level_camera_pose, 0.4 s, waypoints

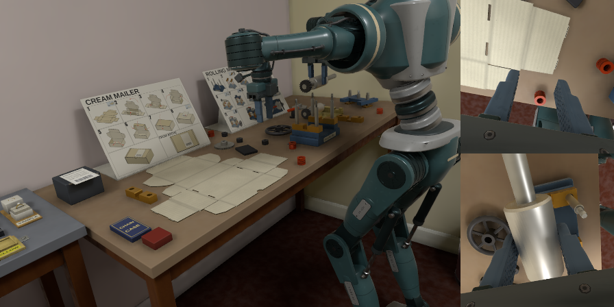R 323 254 1439, 0 100 0, 73 0 -68, 44. L 85 309 1181, 0 100 1, 68 -1 73, 41. Base. Camera 471, -4 34 94, 99 10 0
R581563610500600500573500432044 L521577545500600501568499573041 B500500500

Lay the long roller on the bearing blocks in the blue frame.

R578564604500600499574499432034 L521577545499600501568500573041
